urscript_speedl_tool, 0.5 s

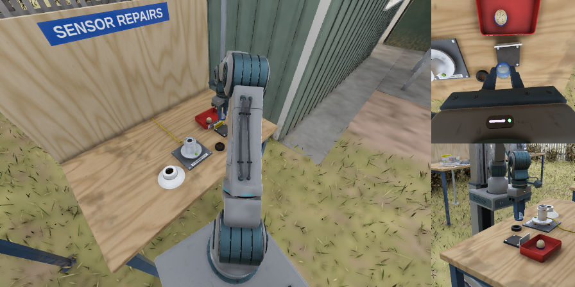R 35 570 715, 0 100 1, 71 0 70, 29. Base. Camera 694, 0 74 67, 100 0 0

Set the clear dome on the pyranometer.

speedl(in_tool([-0.001, -0.215, -0.074, 0.00, 0.00, 0.00]), a=5)
rq_move(194)
set_base([0.000, 0.000, 0.000])
